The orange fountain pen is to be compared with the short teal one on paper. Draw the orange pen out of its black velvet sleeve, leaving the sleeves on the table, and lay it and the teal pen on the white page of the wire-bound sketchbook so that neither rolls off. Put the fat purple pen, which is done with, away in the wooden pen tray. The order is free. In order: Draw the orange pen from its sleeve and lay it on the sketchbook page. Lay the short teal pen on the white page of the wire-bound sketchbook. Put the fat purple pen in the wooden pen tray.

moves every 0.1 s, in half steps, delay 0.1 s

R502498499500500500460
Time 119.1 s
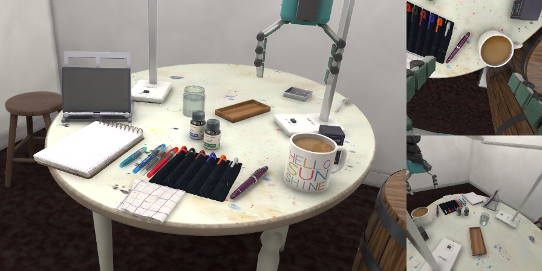C527 R548553419500600500599500483116

R495508503500502500460
R481522511500504500460
R465540520502504499500
R456558528502506499460
R448568533503508501460
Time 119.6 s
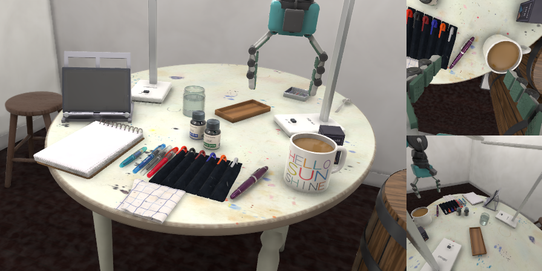C527 R541563424501600500598499480090

R442572536503510501460
R441574537503510501460
R442574539503510501460
R449568535503508501472
R456562528503508501500
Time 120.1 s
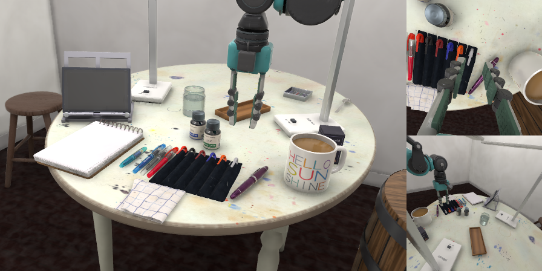C527 R525584434501600502596500471018

R471552517
R486542508502502499500
R497526502
R500510500
hold
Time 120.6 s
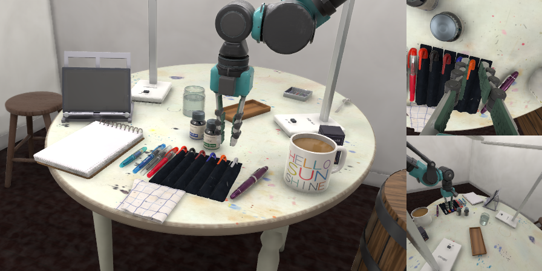C527 R520594437502600503595500469018

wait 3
R502496499
R503494498
hold
hold
R501500497
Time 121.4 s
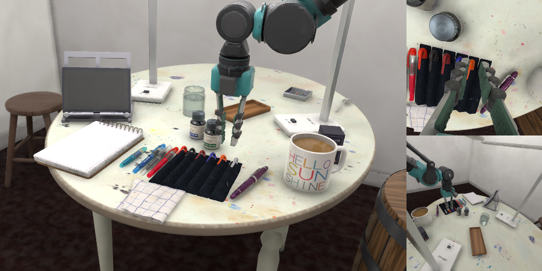C527 R521594437501600503595500469018

R496516493500502500500
R494532490500506500500
R495536491
R500532493
R504522495
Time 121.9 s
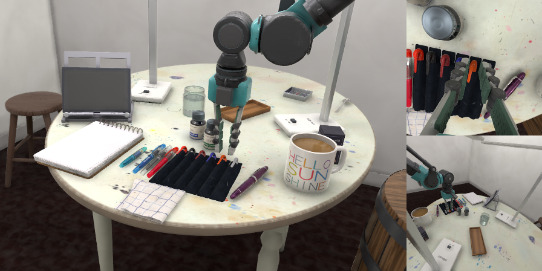C527 R520601435502600503594500466018

R505514497
R503506498
hold
hold
R502498499500500500482
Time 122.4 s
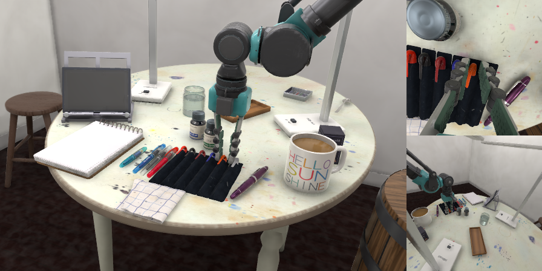C527 R520604435502600503594500466018

hold
hold
hold
hold
hold
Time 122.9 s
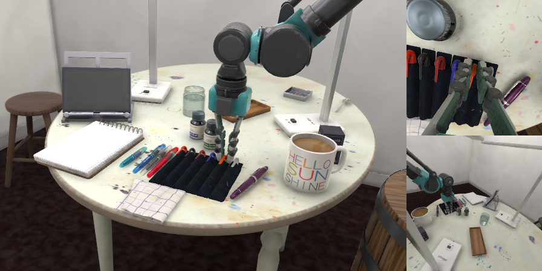C527 R520604435502600503594500466009

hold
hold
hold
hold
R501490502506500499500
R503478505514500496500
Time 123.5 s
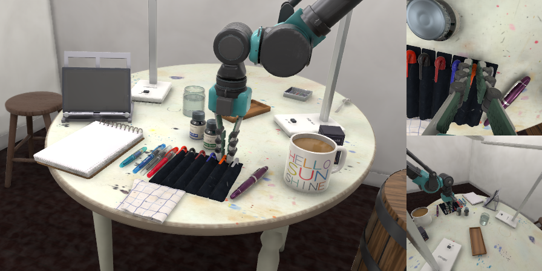C527 R520604435502600505594500466008

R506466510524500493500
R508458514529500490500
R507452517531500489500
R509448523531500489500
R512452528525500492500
